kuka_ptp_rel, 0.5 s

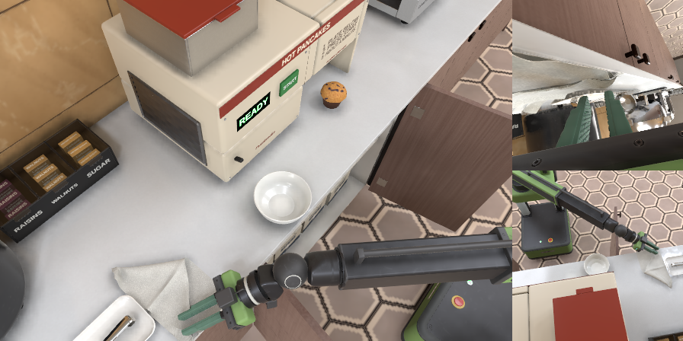R joints -46 311 31 -29 -34, 743 798 37, 44 80 -41, -88 48 0, 22. Torso joints 473. Camera 503 858 953, 36 -42 -84, -75 -66 1

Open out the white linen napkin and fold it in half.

PTP_REL {A1 1.32, A2 10.4, A3 6.64, A4 -4.70, A5 -8.40}
